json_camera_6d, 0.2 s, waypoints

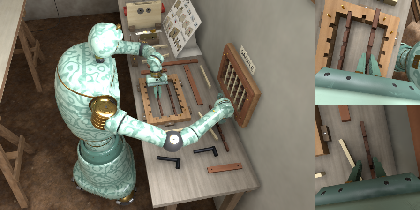R 314 75 1430, 5 29 95, 98 -22 2, 33. L 2 -53 1516, 6 87 48, -98 14 -13, 11. Base. Camera 1196, 1 -64 -76
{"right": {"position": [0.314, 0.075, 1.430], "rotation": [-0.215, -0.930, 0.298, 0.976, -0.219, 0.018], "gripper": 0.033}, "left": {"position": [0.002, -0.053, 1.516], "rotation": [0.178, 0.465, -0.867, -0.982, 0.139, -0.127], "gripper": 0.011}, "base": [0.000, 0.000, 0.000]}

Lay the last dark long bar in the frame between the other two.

{"right": {"position": [0.313, 0.075, 1.431], "rotation": [-0.214, -0.930, 0.300, 0.975, -0.219, 0.017], "gripper": 0.033}, "left": {"position": [-0.002, -0.044, 1.525], "rotation": [0.176, 0.463, -0.868, -0.983, 0.136, -0.127], "gripper": 0.000}, "base": [0.000, 0.000, 0.000]}
